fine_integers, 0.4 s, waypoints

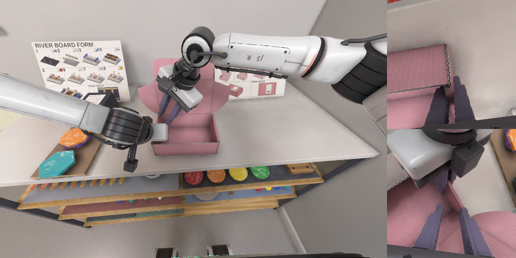R 509 81 119, 21 42 -88, 60 66 46, 32. L 488 124 35, 59 0 -80, 2 100 1, 9. Base. Camera 150 -3 420, 70 -3 -72, -4 -100 0
50885,8142,11851,10413,28155,7492,3171,48827,12381,3540,242,25049,56,875,0,0,0

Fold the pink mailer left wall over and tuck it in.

52894,12693,9815,12354,28311,8826,3172,48761,12401,3301,309,25089,149,702,-1,-1,3
